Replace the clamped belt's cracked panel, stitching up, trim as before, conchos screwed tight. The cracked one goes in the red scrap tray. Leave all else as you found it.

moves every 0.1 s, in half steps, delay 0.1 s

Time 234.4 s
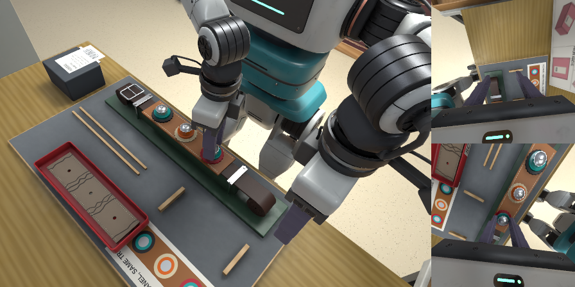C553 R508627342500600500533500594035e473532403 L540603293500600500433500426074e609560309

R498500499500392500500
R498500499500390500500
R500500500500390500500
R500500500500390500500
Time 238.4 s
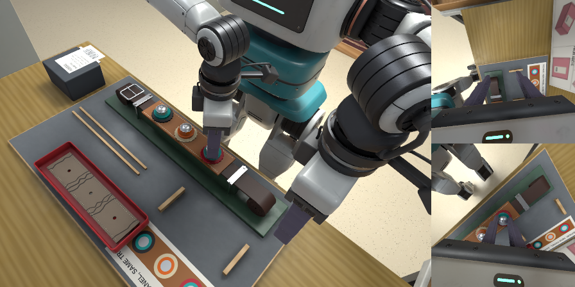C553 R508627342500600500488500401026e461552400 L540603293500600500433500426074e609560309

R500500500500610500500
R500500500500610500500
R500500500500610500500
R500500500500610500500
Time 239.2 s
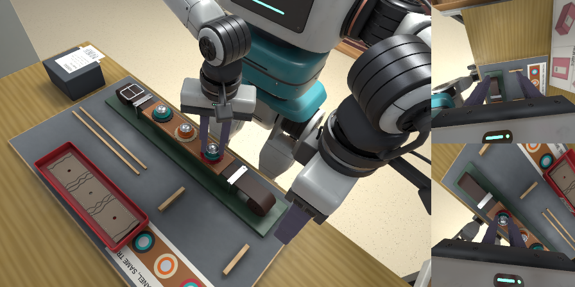C553 R508627342500600500402500521026e465543401 L540603293500600500433500426074e609560309

R500500500500612500500
R500500500500612500500e520472502
R500500500500610500500
R500500500500610500500
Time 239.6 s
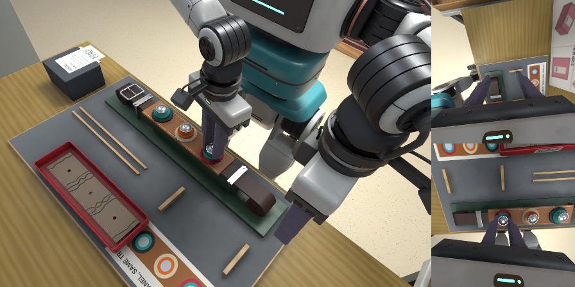C553 R508627342500600500459500591026e469537402 L540603293500600500433500426074e609559309

R500500500500610500500
R500500500500602500510
R500500500500564500509
R500500500500524500500
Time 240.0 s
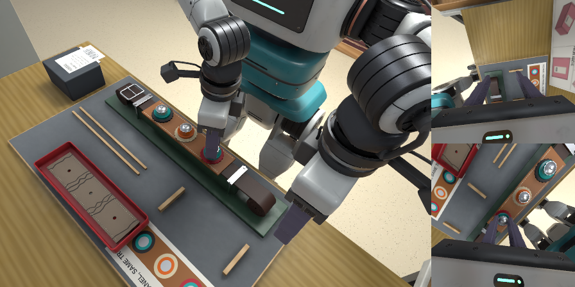C553 R508627342500600500527500596026e472533402 L540603293500600500433500426074e609559309

hold
hold
hold
hold
hold
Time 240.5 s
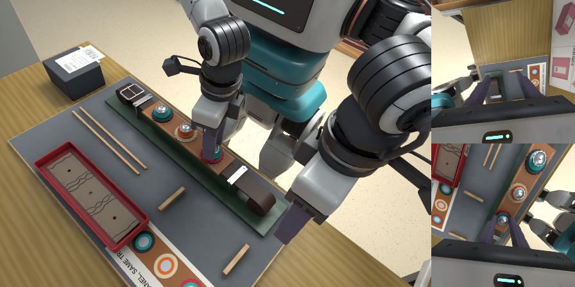C553 R508627342500600500537500593035e473532403 L540603293500600500433500426074e609559309

R500500500500454500500
R500500500500408500500
R498500499500390500500
R498500499500390500500
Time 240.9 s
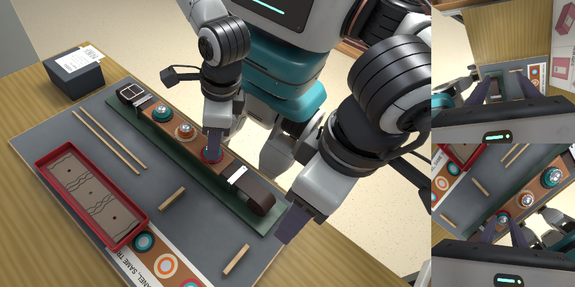C553 R508627342500600500494500600035e471535402 L540603293500600500433500426074e610559309

R500500500500390500500
R500500500500390500500
R500500500500390500500
R500500500500390500500e489518498
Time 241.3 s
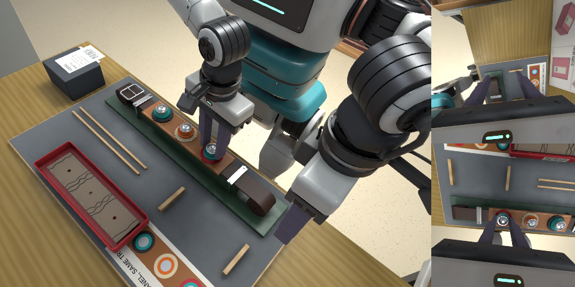C553 R508627342500600500422500563035e466541401 L540603293500600500433500426074e610559309

R500500500500390500500
R500500500500390500500
R500500500500390500500
R502500501500390500500
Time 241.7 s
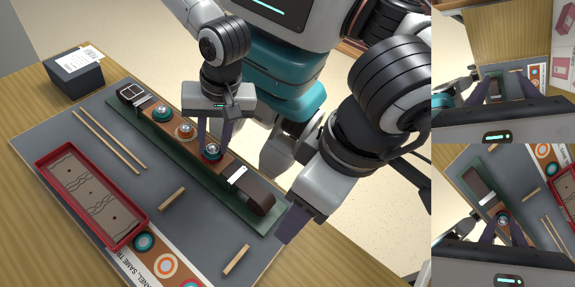C553 R508627342500600500401500486035e464545401 L540603293500600500433500426074e610560309

R502500501500390500500
R500500500500390500500
R500502500501390498500
R500500500501390498500e497512498
